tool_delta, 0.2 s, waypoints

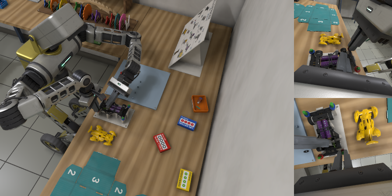R -190 966 614, 18 98 -6, -32 1 -95, 8. L -134 961 639, -53 51 -68, -79 1 62, 0. Base. Camera 1034, 4 82 58, 100 -5 0

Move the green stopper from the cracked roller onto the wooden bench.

R504501480500501500492 L487501507499496499501 B500500500
